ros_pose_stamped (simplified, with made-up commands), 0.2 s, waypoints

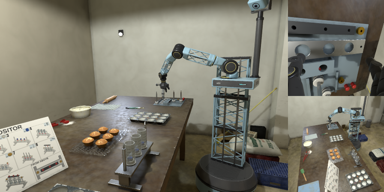R -51 -794 100, -32 -11 -94, -89 -30 34, 152, tips 0 -89 176, 30 122 159, 0 88 178, -30 124 157. Base. Camera 1960 486 566, -76 -62 -20, -62 78 -3
pose: {position: {x: -0.0507, y: -0.7936, z: 0.1004}, orientation: {x: 0.800, y: -0.575, z: -0.098, w: 0.142}}
gripper: {position: 0.1523}
thumb: {thumb_x: 0.0000, thumb_y: -0.0895, thumb_z: 0.1761}
index: {index_x: 0.0303, index_y: 0.1224, index_z: 0.1591}
middle: {middle_x: 0.0000, middle_y: 0.0877, middle_z: 0.1784}
ring: {ring_x: -0.0303, ring_y: 0.1242, ring_z: 0.1569}
base: {forward: 0.0000, left: 0.0000, turn_left: 0.000}

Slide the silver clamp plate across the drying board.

pose: {position: {x: -0.0508, y: -0.7939, z: 0.0911}, orientation: {x: 0.800, y: -0.574, z: -0.098, w: 0.142}}
thumb: {thumb_x: 0.0000, thumb_y: -0.0893, thumb_z: 0.1761}
index: {index_x: 0.0303, index_y: 0.1251, index_z: 0.1565}
middle: {middle_x: 0.0000, middle_y: 0.0868, middle_z: 0.1785}
base: {forward: 0.0001, left: 0.0000, turn_left: 0.000}
